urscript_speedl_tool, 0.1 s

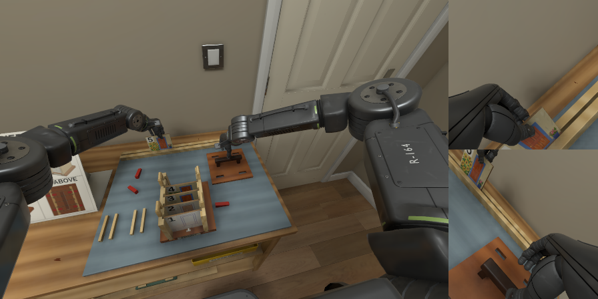R 8 468 467, 0 100 -1, -36 0 93, 36, tips 13 15 104, 18 63 105, 3 64 105, -11 64 102, -23 66 92. L -274 456 553, 15 99 7, 6 6 -100, 0, tips 13 -33 105, 17 -46 106, 4 -44 105, -10 -42 102, -23 -41 92. Base. Head -12 44. Camera 563, 0 70 72, 100 0 0

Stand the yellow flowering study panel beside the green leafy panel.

speedl(in_tool([0.000, 0.000, 0.000, 0.00, 0.00, 0.00]), a=5) # right
rq_move(141) # right
set_thumb([0.000, 0.000, 0.000]) # right
set_index([0.000, 0.000, 0.000]) # right
set_middle([0.000, 0.000, 0.000]) # right
set_ring([0.000, 0.000, 0.000]) # right
set_little([0.000, 0.000, 0.000]) # right
speedl(in_tool([0.015, -0.007, -0.098, 0.00, 0.00, 0.00]), a=5) # left
rq_move(255) # left
set_thumb([0.000, 0.000, 0.000]) # left
set_index([0.000, 0.000, 0.000]) # left
set_middle([0.000, 0.000, 0.000]) # left
set_ring([0.000, 0.000, 0.000]) # left
set_little([0.000, 0.000, 0.000]) # left
set_base([0.000, 0.000, 0.00])
set_head([0.00, 0.00])
